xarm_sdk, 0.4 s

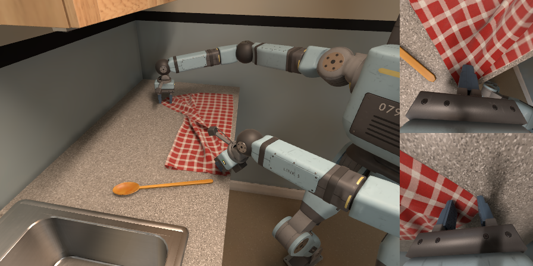R 431 -896 927, 0 0 -100, 85 -53 0, 44. L 514 -338 933, 9 -54 -84, -99 -16 0, 0. Camera 915 103 1456, -48 -68 -56, -82 57 2
right.set_servo_cartesian([431.3, -895.9, 927.0, 179.8, -0.2, 58.1])
right.set_gripper_position(394)
left.set_servo_cartesian([514.1, -337.7, 932.7, 180.0, -33.3, -80.5])
left.set_gripper_position(0)

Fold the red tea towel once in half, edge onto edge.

right.set_servo_cartesian([433.1, -897.7, 919.5, 179.7, -0.1, 58.1])
right.set_gripper_position(304)
left.set_servo_cartesian([515.0, -337.9, 927.8, 180.0, -33.1, -80.5])
